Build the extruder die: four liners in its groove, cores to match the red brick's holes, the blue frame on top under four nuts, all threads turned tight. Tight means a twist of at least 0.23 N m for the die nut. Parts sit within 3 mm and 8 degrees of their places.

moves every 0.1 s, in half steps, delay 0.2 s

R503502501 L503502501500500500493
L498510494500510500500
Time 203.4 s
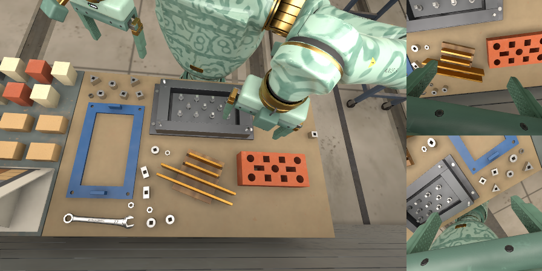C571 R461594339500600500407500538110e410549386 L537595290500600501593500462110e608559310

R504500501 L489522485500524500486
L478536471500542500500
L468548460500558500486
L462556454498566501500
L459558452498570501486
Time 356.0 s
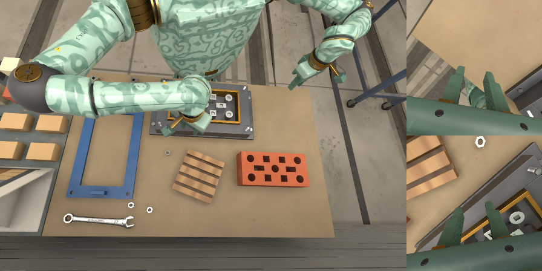C571 R504647307501600500415501552035e435582302 L604646352500600500412500452031e655611403

R504502499501500502500
B500500499
B500498493
B499495484
B499491474
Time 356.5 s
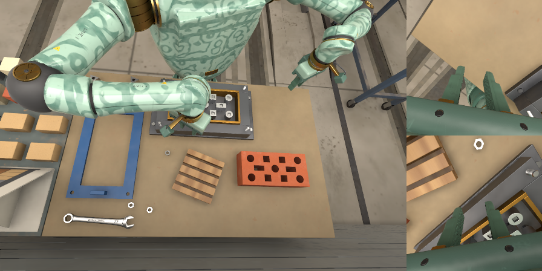C571 R503647307500600500415500553035e434581302 L604646351500600500412500453031e654611402

B499488465
B498486457
B498483448
B498481441
B497479435
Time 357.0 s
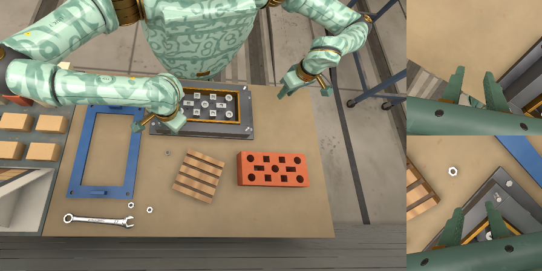C571 R481647308500600500424500565035e412581313 L587646338500600500406500466031e645611381

B496477429
B496476425
R501502497 B496475422
B496474420
B496473419
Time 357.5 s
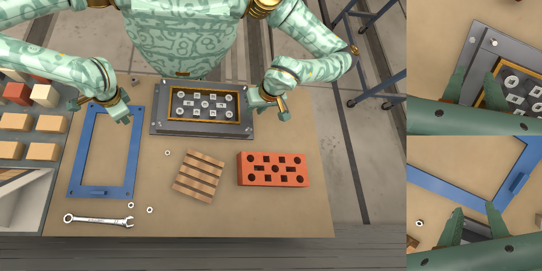C571 R442647319500600500444500583035e377581343 L552646320500600500400500492031e619611346

B496473419
B496474420
B496475423
B496477427
B497478432
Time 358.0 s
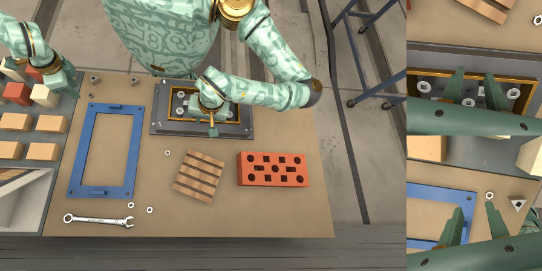C571 R403647344500600500471500596035e348582385 L508646311500600500403500522031e580611316

B497480438
B498482445
B498485453
B498488462
B499490469
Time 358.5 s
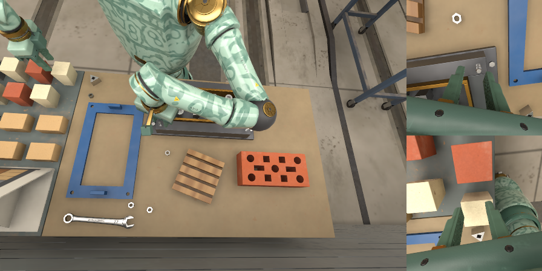C571 R381647367500600501493499600035e336582423 L476647312500600501410499543031e545611302

B499493478
B500496489
hold
hold
hold
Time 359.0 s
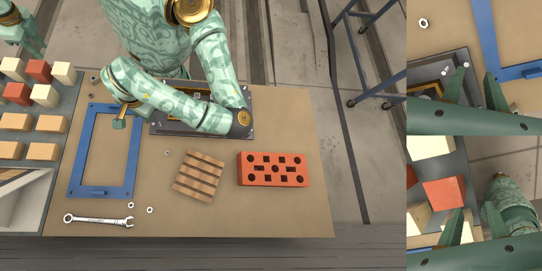C571 R374647377500600500500500600035e333582436 L466646315500600500413500550031e534611299

hold
hold
R523492486 L490498482500482500500
R546486468 L479498463500462500500
R568490450500502500500 L469498443500444500500
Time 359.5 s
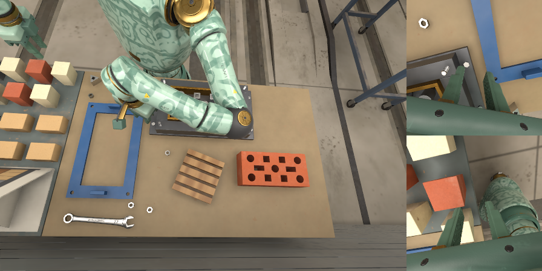C571 R376647376500600500500500600035e334581434 L465646314500600500411500545031e533610299

R586496440500502500497 L462498430500430500500
R593500438 L458498423501424502500
R593500438 L455496422499422503500
R593498436497502499500 L456496424498420501500
R593498436 L456496424498420501500e455494490
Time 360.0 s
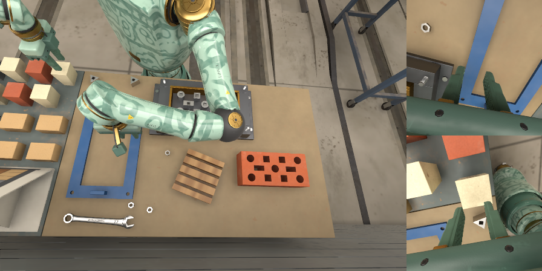C571 R398645360499600501501499600032e343581406 L455646295500600501401500483031e525607296

R593500436 L455496422498422501500
R593500436 L455496422499422503500
R593498436497502499500 L455496422499422503500
R589498439 L456496424498422501500
R576500448 L456498424498422501500
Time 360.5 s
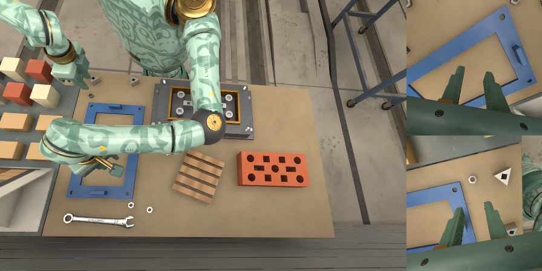C571 R422645343499600501502499600032e363582382 L442646274500600501439501421031e511604293

R556500460499500498500 L459496427498426501500
R531500479 L467496444498442501500
L474496460496458501500
L487498479496476501500
hold
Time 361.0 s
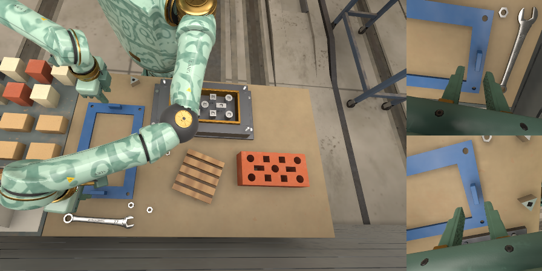C571 R435646334500600501503499600032e375582374 L433646257501600501493501400031e495600293

hold
hold
hold
hold
hold
R501498502 L498498501
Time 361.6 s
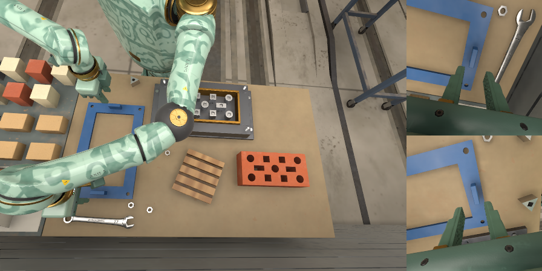C571 R435646334500600500503500600032e375582374 L432646257500600500497500400031e494600293

R499496504 L496496501
L496494501
hold
hold
hold
R503520501 L503522503
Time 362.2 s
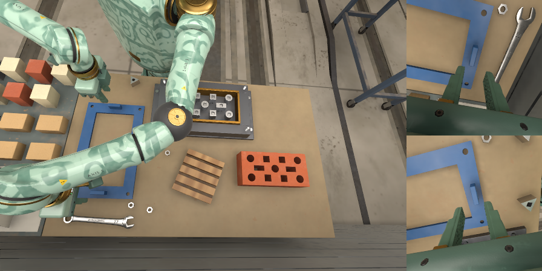C571 R435645334500600500503500600032e375582374 L432645256500600500497500400031e493599294

R504542501 L503544503
R504556501 L503560501
R503558501 L501564502
R503554501e501540497 L501558504
R502546499e503536497 L501546502
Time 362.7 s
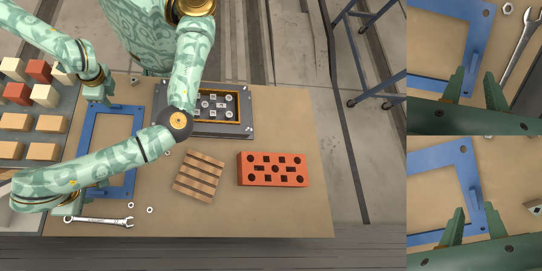C571 R435656335500600501503499600032e375589373 L432657257500600500497500400031e494606294

R500540500e502528499 L501540502
R501534502 L501536502
R501520502 L501520502501500502500
R501506502498500501500
L500498500500500500500
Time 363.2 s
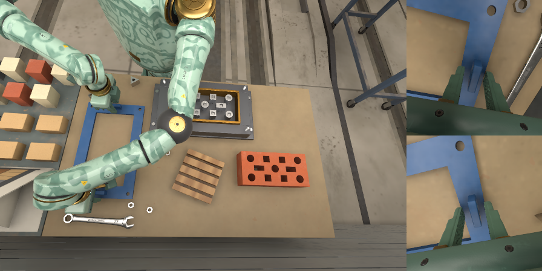C571 R436666335500600501503499600032e376596373 L432667257500600500497500400031e494611295

R500498500500500500468 L500498500500500500469
hold
hold
hold
hold
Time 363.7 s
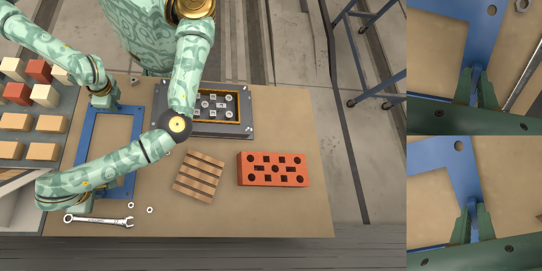C571 R436666335500600500503500600012e376596373 L432667257500600500497500400012e494611295

hold
R502480499 L501476502
R502460499 L501452502
R503436501 L501428502
R502418506 L500412506
R501414504 L500410506
R501422502 L499418504
R501436502 L499432504
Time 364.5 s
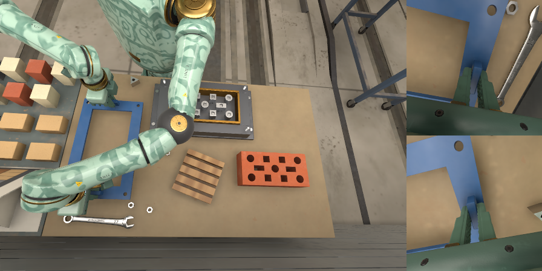C571 R436653334500600500503500600012e375586374 L433654257500600500497500400012e495603294

R501448502 L499444504
R501468504 L499464504
hold
hold
hold
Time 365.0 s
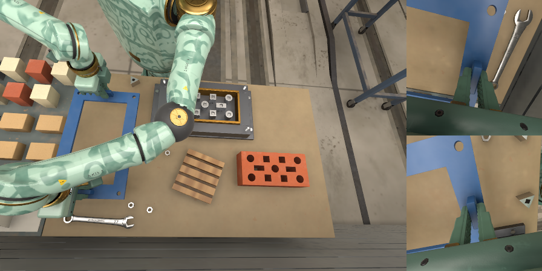C571 R436642334499600500503500600012e375580374 L432642257500600500497500400012e494598293

R501490504
hold
hold
hold
B500500503
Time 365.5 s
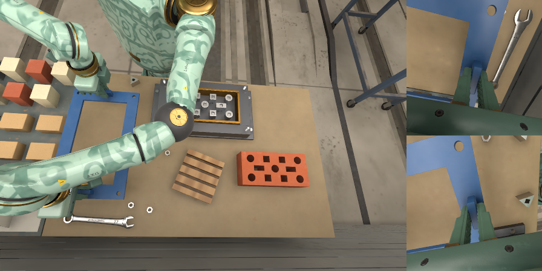C571 R435642334499600500503500600012e376580374 L432642257500600500497500400012e494598293

B499500514
R503492503 B499499529
B499499543
B498499554
B498499563
B498499570
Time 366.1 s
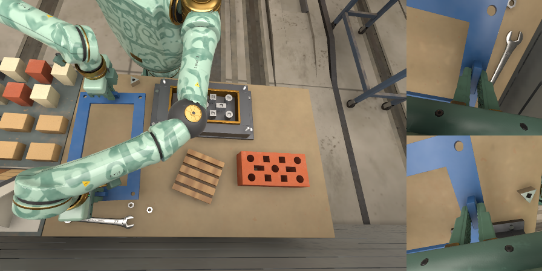C571 R445642332500600500493500600012e382580364 L449642254500600500507500400012e510598298

B497498572
B497500572
R508494498502500499500 B497501567
R515500489 B498500558
B499499546
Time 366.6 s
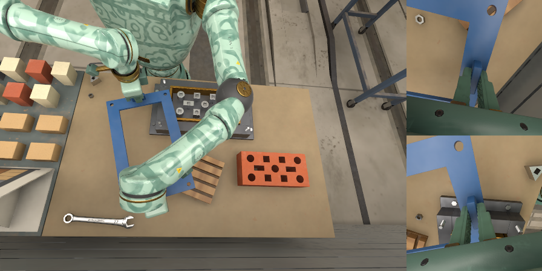C571 R467641332500600498468502595012e402580344 L491640258501600499532499405012e541598314

B499499531
B499499515
hold
hold
hold
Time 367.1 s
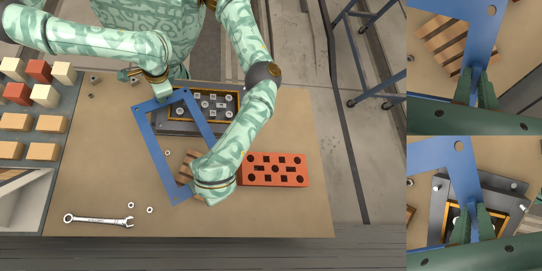C571 R481641332500600499456501590012e411580338 L514641262501600500544499410012e552599322

hold
hold
hold
R501492497 L504492499
R494478496502492499500 L510478505501492502500
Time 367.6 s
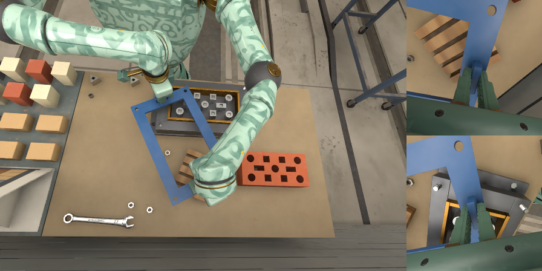C571 R481642331500600499456501590012e411580338 L514642261501600500544500410012e552599322

R486464496502486499500 L521462512501486502500
R482464497500478500500 L532462527501478502500
R481474500500472500500 L543474541501472502500
R487488504502470499500 L551490553501470502500
R490498508502470499500 L556498562501470502500
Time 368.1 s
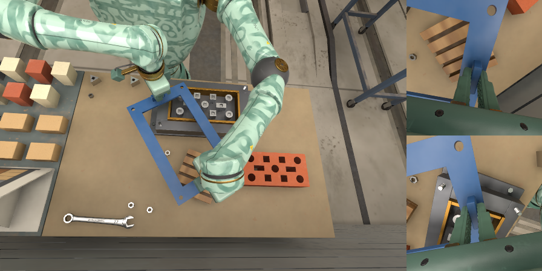C571 R477636331500600499444501583012e407575339 L519636266501600500556499417012e561595325

R493504511502468499500 L554504569501470502500
R496504512502470499500 L553504571501470504500
R497502511502470499500 L552506574501470504500
R500502506502468499500 L550506574501470504500
R502504506502470499500 L548506577501470502500
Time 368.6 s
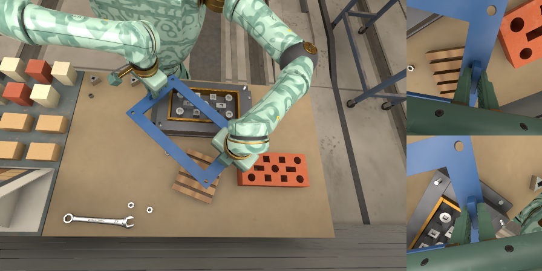C571 R474637333500600499422501563012e405575339 L534637283501600500577499437012e582594340

R504504505502470499500 L546506577501470502500
R506504504502470499500 L543504579501470502500
R507504502502470499500 L541504579501470502500
R511504501500470500500 L539506580501470502500
R513502500500470500500 L537506581501470504500
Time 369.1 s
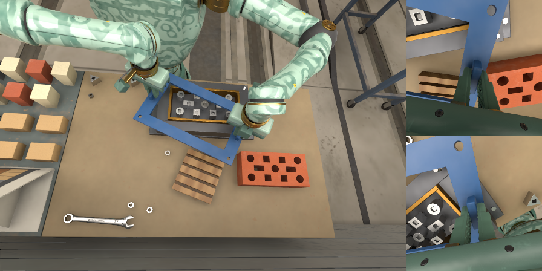C571 R475640335501600500407501537012e405575339 L546640304501600500592499462012e597593359

R515502499502470499500 L536506583501470504500
R516504499502470499500 L531506582501470502500
R516504499500474500500 L525504570501474502500
R515500499500480500500 L520502554501480502500
R508498499500488500500 L512500532501488502500
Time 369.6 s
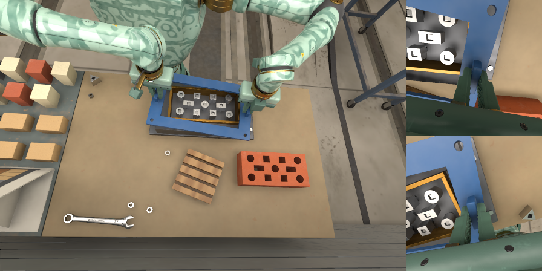C571 R478642335500600500400500509012e409575339 L555642326501600500600499491012e604591382

L506498511
hold
R501494496
hold
hold
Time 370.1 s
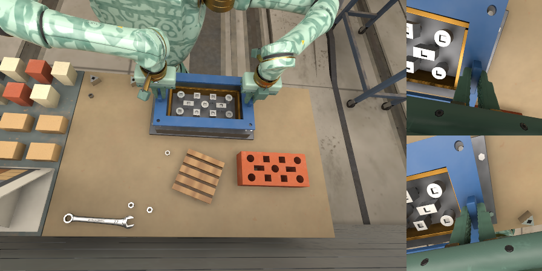C571 R479643335500600500400500502012e410575339 L557643332501600500600499498012e605591386

hold
R502508499500502500500 L503508497501502502500
R504518501 L504520494
R502518499500502500500 L504518494
R502508499 L503508497
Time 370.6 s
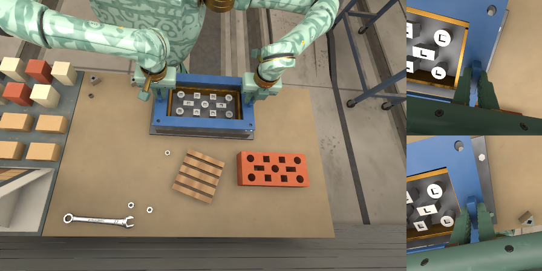C571 R480645335500600500400500502012e411577339 L557644332501600500600499497012e605591386

R500502500 L502502499
R500502500 L502502499501500502500
R499506498 L502506499
R499506496 L502506499
R501502497500500500500
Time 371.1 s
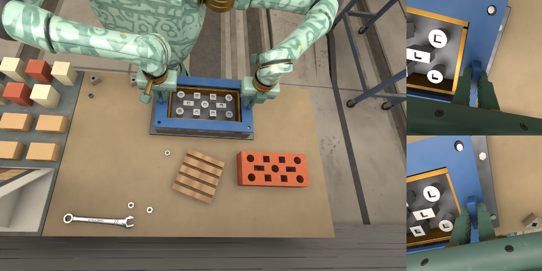C571 R480648335501600500400501503012e411579338 L557648332501600500600499496012e605591386

hold
L501496497
hold
R499496498 L501498497
R499502498 L502502499
R501508496 L502508499
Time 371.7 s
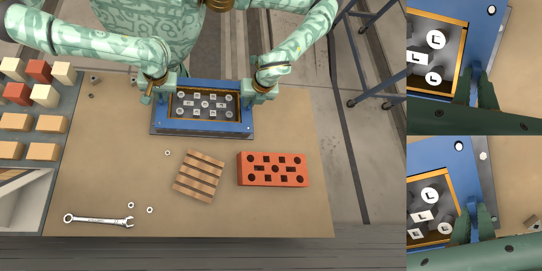C571 R480649335501600500400501503012e411579338 L557649332500600500600500496012e605591386

R501510496 L501512497
R499512496 L501512497
R501510496 L501510497
R501508496 L501508497
hold
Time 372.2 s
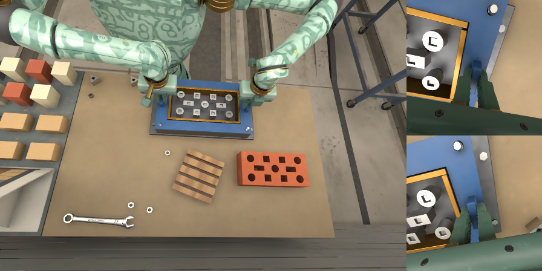C571 R480652335500600500400500503012e411581338 L557653332500600500600500496012e605591386

hold
R503496495502500499500 L503496497501500502500
hold
hold
hold
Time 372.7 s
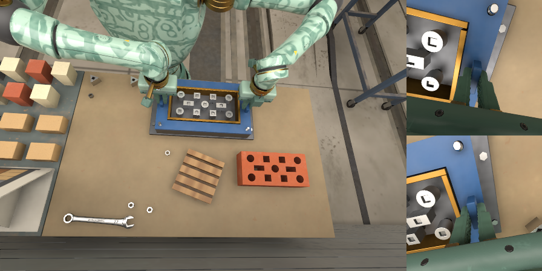C571 R480652335500600501400500503012e412581338 L557653332500600500600500496012e605591386

R501496497
hold
hold
hold
L502496499
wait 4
R501502497500500500510 L501504497500500500510
R501502497500500500509 L501504497500500500509
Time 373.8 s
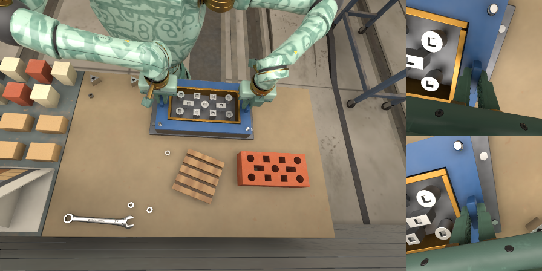C571 R480652335500600501400500503012e412581338 L557653332500600500600500497012e605591386

hold
L503504497
R503494497500500500500 L503492497
R501474497 L502470499
R499448498 L499446498
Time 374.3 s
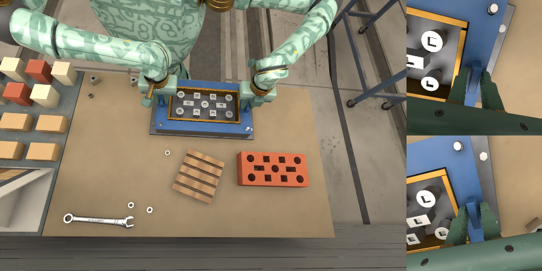C571 R480652335500600500400500503021e411581338 L557652332500600500600500497021e605591386

R497424499 L496424495500502500500
R482428502 L478434484500504500503
R446462507 L446478465502504499500
R415496509501500502500 L422514450502504499500
R404512510 L413528446500506500500
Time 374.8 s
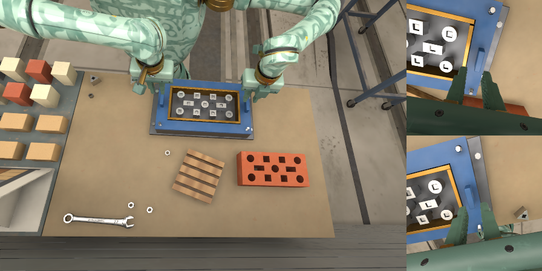C571 R474636337500600500400500503021e404571340 L552637329500600500600500495024e604591378

R406518514 L414532448500506500500
R406520516 L416532450500506500500e446514393
R404522515 L416532448500506500504
R403522513 L415532446498504501500
R413518512 L414532448499504503500
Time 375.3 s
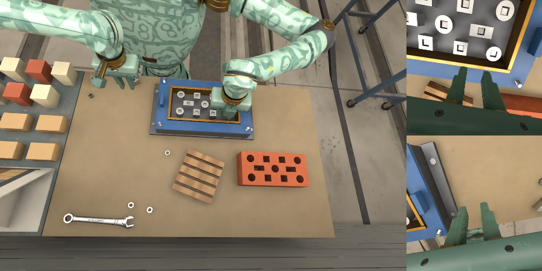C571 R448640341500600500400500503021e379571346 L528645315501600501599499489028e591596351

R432516512 L416532448499506503500
R456512506 L416532448498506501503
R481506500 L415534446498506501500
L415532446499506503500
L416532448499506503500
